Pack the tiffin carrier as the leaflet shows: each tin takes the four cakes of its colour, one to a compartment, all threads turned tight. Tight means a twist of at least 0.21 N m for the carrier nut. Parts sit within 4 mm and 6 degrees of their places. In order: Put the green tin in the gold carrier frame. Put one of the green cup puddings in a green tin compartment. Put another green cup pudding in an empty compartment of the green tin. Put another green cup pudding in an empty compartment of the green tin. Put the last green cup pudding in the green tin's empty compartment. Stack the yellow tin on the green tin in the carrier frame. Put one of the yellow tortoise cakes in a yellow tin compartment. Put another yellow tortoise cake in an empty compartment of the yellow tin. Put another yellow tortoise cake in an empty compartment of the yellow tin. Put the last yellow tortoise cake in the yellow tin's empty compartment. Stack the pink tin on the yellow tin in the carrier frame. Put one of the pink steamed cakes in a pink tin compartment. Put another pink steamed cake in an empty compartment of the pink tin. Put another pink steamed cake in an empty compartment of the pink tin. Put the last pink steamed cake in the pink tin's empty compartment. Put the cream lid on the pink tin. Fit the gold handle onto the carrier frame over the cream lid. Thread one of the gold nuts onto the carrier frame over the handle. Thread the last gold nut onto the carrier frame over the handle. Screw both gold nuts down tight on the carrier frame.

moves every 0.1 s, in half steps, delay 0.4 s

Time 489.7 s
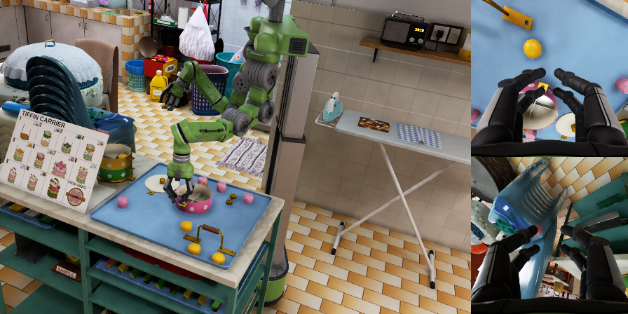C528 R429709772448585508540533414035t518474647i518525646m482525646r482474646e521704759 L472718565500600494400500504012t519514646i518486646m482485647r482515646e519665630

hold
L504500500t500503500i500496500m500496500r500504500
L513502490506496501500t500509500i500490500m500491500r500509500
L523508482513490499500t500514500i500485500m500486500r500514500
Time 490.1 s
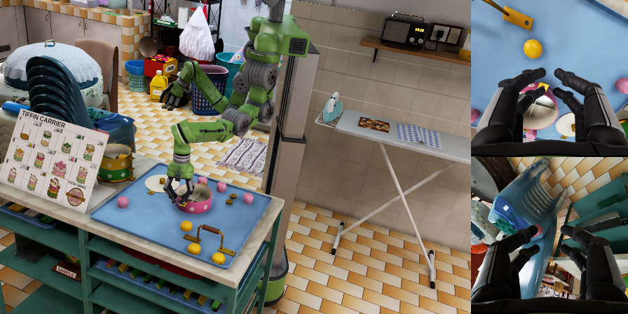C528 R429709772448585508540533414035t518474647i518525646m482525646r482474646e521704759 L472718565500600494400500504012t519514646i518486646m482486647r482514646e519665630

L535518470522486501500t500515500i500484500m500485500r500515500
L541524466525484502500
L534526473521488503500
L520522485513494501500
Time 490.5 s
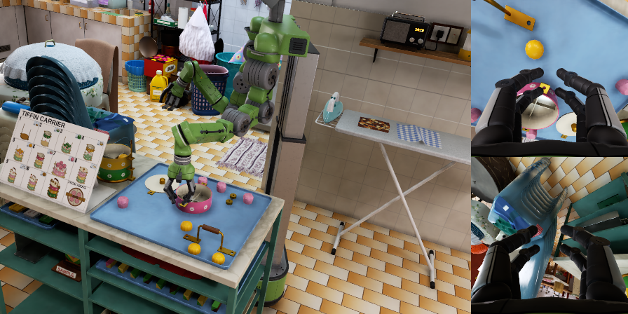C528 R429709772448585508540533414035t518474647i518525646m482525646r482474646e521704759 L474718564500600498400500502024t519521646i518480647m482480647r482520646e519665629

L511512494504496500500
L504504500
hold
L501500503500500500500
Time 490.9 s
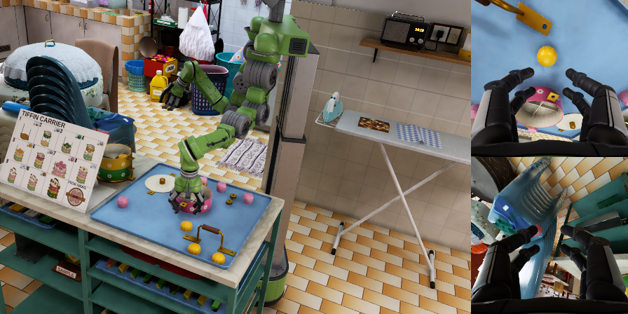C528 R429709772448585508540533414035t518474647i518525646m482525646r482474646e521704759 L481724558498599514400499493050t519533646i518467647m482468647r482532646e518663619

hold
hold
hold
hold
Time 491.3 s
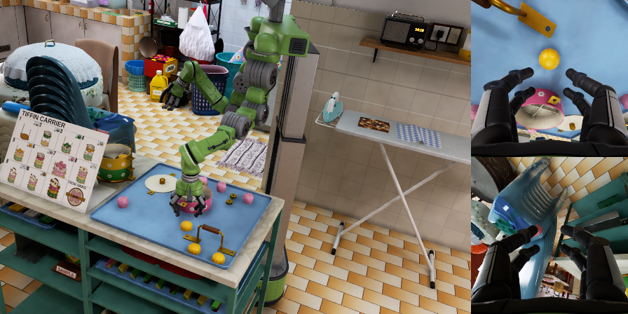C528 R429709772448585508540533414035t518474647i518525646m482525646r482474646e521704759 L481725558498599515400500491050t519533646i518467647m482467647r482533646e518663617

L504498502
L503508503
L503518503
L501534503
L501544503
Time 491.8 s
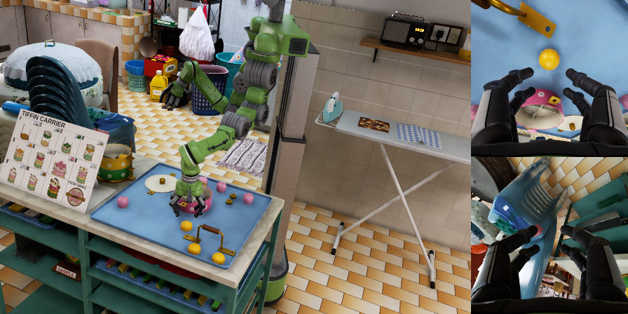C528 R429709772448585508540533414035t518474647i518525646m482525646r482474646e521704759 L481725558498599515400500491050t519533646i518467647m482467647r482533646e518663617

L501538503
L504526502t500497500i500503500m500503500r500497500
L502514501t500492500i500508500m500509500r500492500
Lt500488500i500512500m500512500r500488500
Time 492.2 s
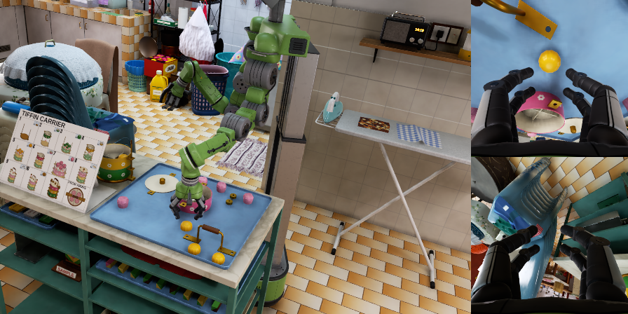C528 R429709772448585508540533414035t518474647i518525646m482525646r482474646e521704759 L482729558499599515400500491050t519533646i518467647m482467647r482533646e518665617

L502500501t500488500i500512500m500512500r500488500
Lt500499500i500502500m500501500r500498500
L503500503t500497498i500507497m500503498r500498498
Lt500494497i500510496m500505497r500496497
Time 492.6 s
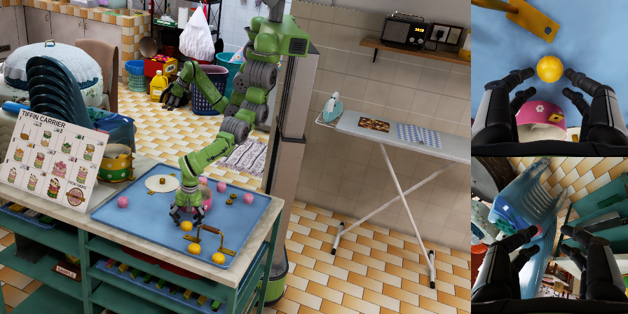C528 R429709772448585508540533414035t518474647i518525646m482525646r482474646e521704759 L482736558499599515400500491044t519530647i518470647m482470647r482530647e518668617

Lr500496498
Lt500491498i500511498m500506499r500495499
Li500510498
Lm500502500
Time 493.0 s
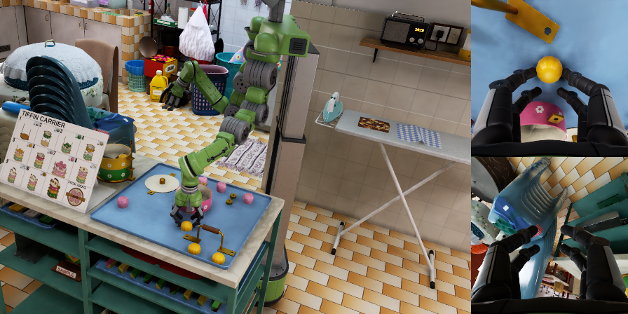C528 R429709772448585508540533414035t518474647i518525646m482525646r482474646e521704759 L482736558498599515400500491037t519526647i518473647m482479646r482521646e518669617

hold
L502494501
L502490501
L502486501
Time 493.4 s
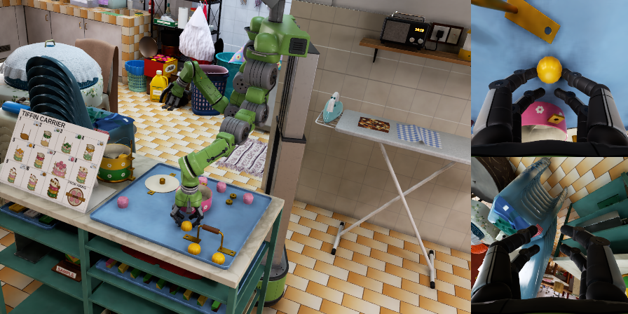C528 R429709772448585508540533414035t518474647i518525646m482525646r482474646e521704759 L482737558498599515400500491034t519524646i518475646m482486644r482516644e518669617

L501482503
L501480503
L501482503
L502486501
L504492502
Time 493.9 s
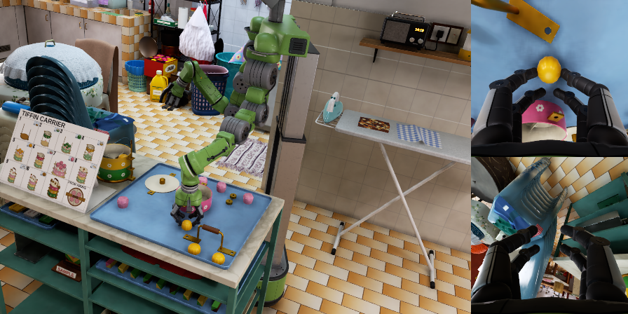C528 R429709772448585508540533414035t518474647i518525646m482525646r482474646e521704759 L482735558498599515400500491032t519523646i518475646m482486644r482515644e518668617

hold
hold
hold
L498484505
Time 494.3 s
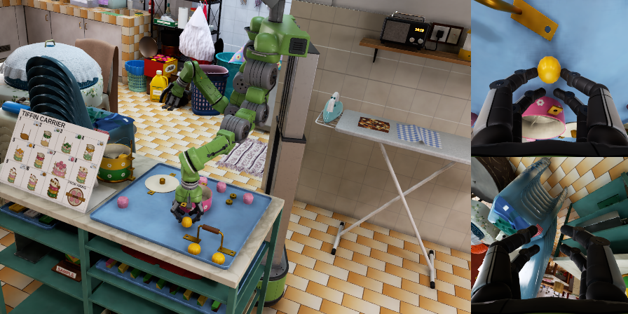C528 R429709772448585508540533414035t518474647i518525646m482525646r482474646e521704759 L481732558498599515400500491031t519523646i518475646m482486644r482515644e518667617

L493468510
L481448522500498500500
L465436539500496500500
L446434559500494500500
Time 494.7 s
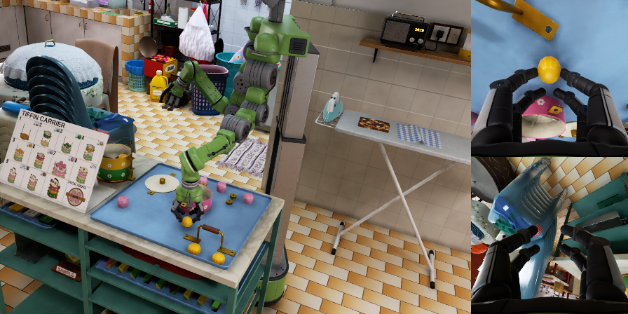C528 R429709772448585508540533414035t518474647i518525646m482525646r482474646e521704759 L482731558498599515400500491031t519523646i518476646m482486644r482515644e519667617

L430440574500494500500
L422446582503492499500
L422448583503492499500
L422450583502492501500
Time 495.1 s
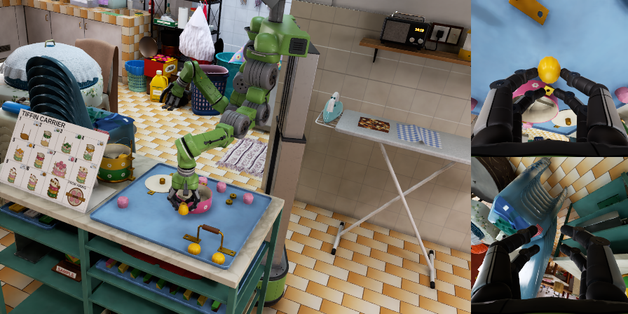C528 R429709772448585509540533414035t518474647i518525646m482525646r482474646e521704759 L476720564498599514401500489031t519523646i518476646m482486644r482515644e518663620

L422450583502492501500
L422450583502492501500
L422450583502492501500
L422448583502492501500
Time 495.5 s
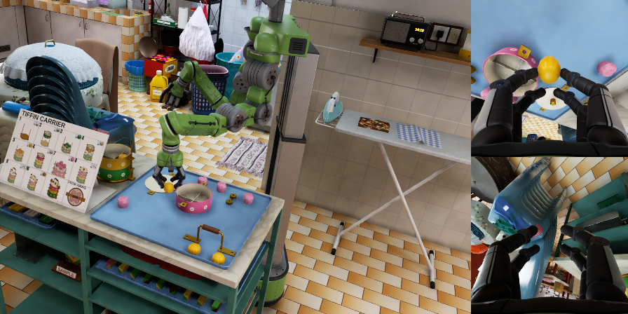C528 R429709772448585509540533414035t518474647i518525646m482525646r482474646e521704759 L459709580498599514401500484031t519523646i518476646m482486644r482515644e513660627

L422448583502492501500
L422450582500492500500
L422452582499494502500
L422454583501492503500e448466523
